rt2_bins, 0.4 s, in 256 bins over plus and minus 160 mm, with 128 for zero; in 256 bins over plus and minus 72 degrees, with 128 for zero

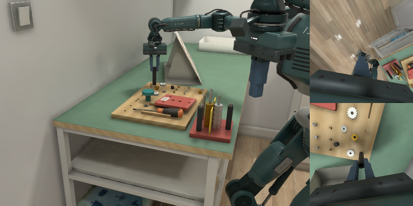R 473 -554 904, 0 0 -100, 100 -7 0, 17. L 389 306 1104, 0 0 -100, 32 -95 0, 0. Base. Camera 673 837 1310, -13 -91 -39, -99 14 1

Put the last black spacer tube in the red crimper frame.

0 127 129 167 128 128 128 233 128 128 128 128 128 128 254 128 128 128
